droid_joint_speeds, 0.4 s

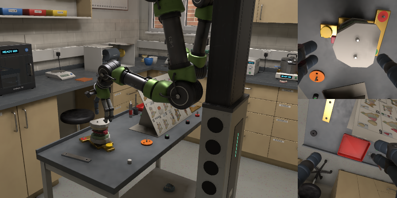R joints 32 5 133 -22 -102 -158, 392 -453 333, -1 -1 -100, -42 91 0, 78, tips 0 -48 146, 12 47 147, -12 47 147. L joints 1 -24 127 14 -63 159, 387 201 158, 3 -1 -100, 95 -32 4, 89, tips 0 54 145, 12 -52 147, -12 -52 147. Torso joints 837. Base. Camera -413 1054 590, 52 -80 -29, -84 -55 2

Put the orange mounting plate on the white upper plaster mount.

[0.00, 0.00, 0.00, 0.01, 0.01, 0.01, 0.37, 0.000, 0.000, 0.000, 0.000, 0.000, 0.000, 0.000, 0.000, 0.000, 0.00, 0.01, -0.01, 0.00, 0.00, 0.00, 0.29, 0.000, 0.000, 0.000, 0.000, 0.000, 0.000, 0.000, 0.000, 0.000, 0.000, -0.136, -0.158, 0.005]
